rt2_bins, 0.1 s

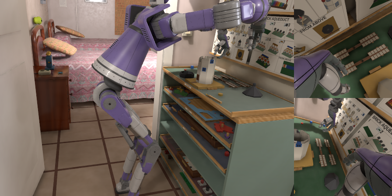R 530 -251 1084, 0 0 -100, 70 71 0, 96, tips 15 -10 124, 23 105 125, 7 105 126, -10 40 66. L 588 117 978, -59 -11 -80, -81 -2 59, 25, tips 15 -27 125, 24 -67 126, 6 -67 126, -10 -40 66. Base. Camera -337 -1264 1235, 29 89 -35, 96 -29 5

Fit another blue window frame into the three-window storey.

0 128 128 128 128 128 128 0 128 128 128 128 128 128 128 128 128 128 128 128 132 143 121 143 120 142 189 128 128 128 128 128 128 128 128 128 128 128 128 128 128 128
